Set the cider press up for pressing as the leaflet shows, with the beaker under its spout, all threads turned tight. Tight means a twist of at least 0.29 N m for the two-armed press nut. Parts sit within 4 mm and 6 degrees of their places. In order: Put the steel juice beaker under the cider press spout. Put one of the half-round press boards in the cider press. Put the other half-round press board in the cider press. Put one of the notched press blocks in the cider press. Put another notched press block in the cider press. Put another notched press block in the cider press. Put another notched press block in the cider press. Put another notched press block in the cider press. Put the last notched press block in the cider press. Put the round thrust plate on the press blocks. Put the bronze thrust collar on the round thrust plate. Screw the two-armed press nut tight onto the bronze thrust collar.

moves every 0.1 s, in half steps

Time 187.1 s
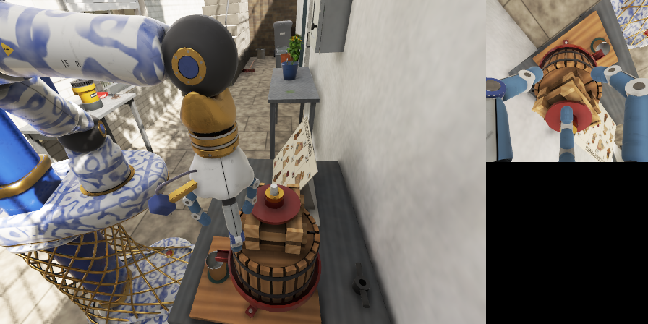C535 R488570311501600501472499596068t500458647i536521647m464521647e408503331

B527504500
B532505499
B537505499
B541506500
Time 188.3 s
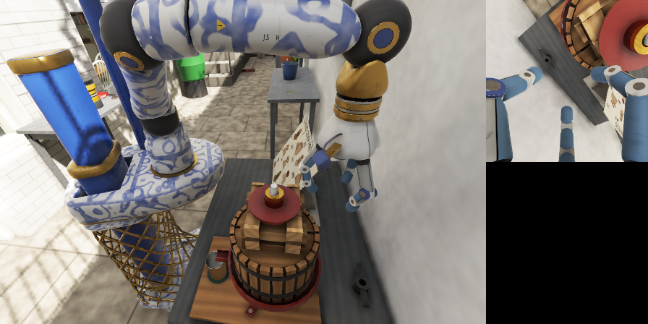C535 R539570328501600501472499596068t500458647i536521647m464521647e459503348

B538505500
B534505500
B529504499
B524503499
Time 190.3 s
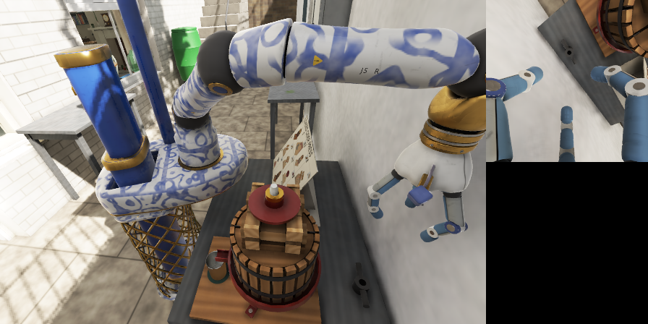C535 R564582316500600501472499596068t500458647i536521647m464521647e489516349

R496626503
R495628515
R496628522499498497500
R500626527
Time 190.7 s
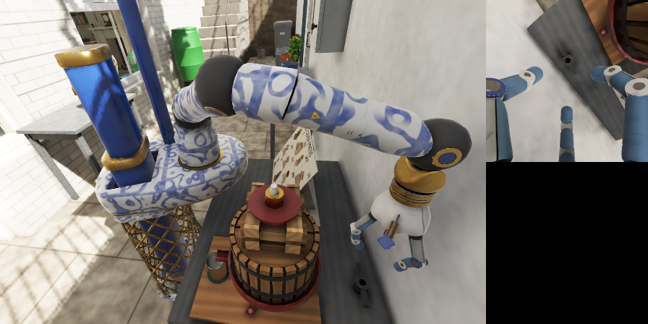C535 R564610319501600501472499596068t500458647i536521647m464521647e488523343

R504626529e513550482
R510626530e525560486
R515624528e533564492
R520612523e537564498
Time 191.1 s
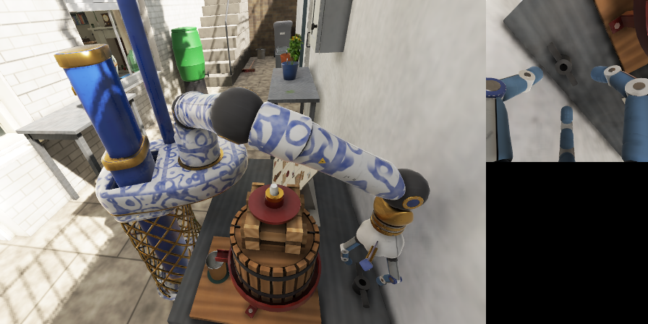C535 R566637326501600501472499596068t500458647i536521647m464521647e493535341

R521598515e535564502
R516576508
R510554503
R504528502
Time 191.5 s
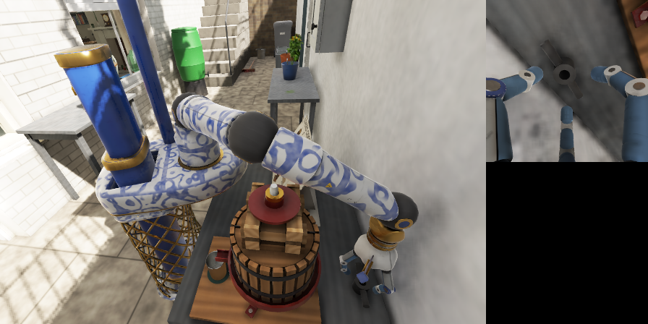C535 R569652327501600501472499596068t500458647i536521647m464521647e499547341

hold
hold
hold
hold
Re514484512
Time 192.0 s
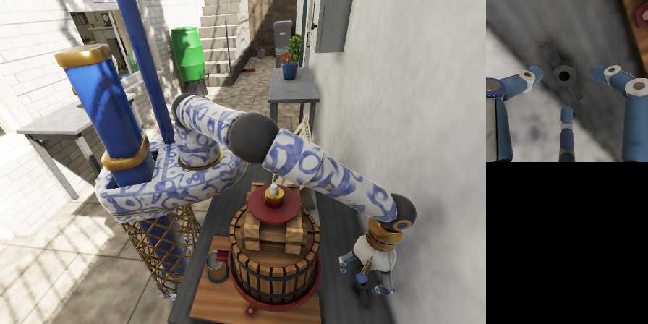C535 R569652327501600501472500596068t500458647i536521647m464521647e499547341

Re530468526
R499500502502500501500e536462536
Re535466538
Re535472538
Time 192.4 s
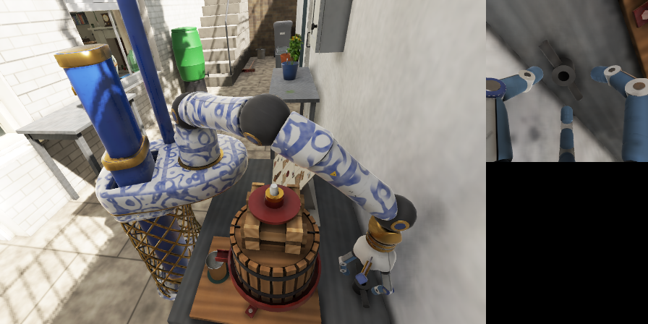C535 R569652327501600501472499596068t500458647i536521647m464521647e506540348

Re534476539
Re534482539
Re526486533
hold
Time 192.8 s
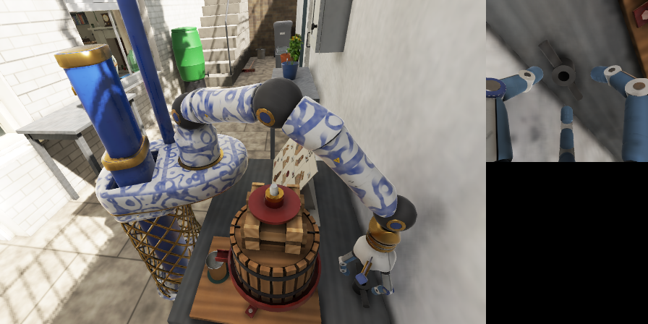C535 R569652327501600501472500596068t500458647i536521647m464521647e512536355

hold
hold
R496474498
R493448492
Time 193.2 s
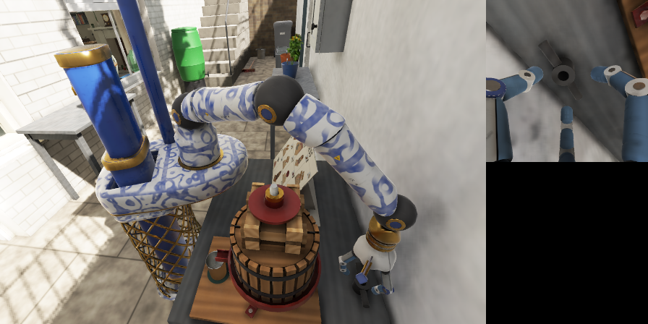C535 R569650327501600501472500596068t500458647i536521647m464521647e512535356

R483436480
R474442467
R468462457
R465490453
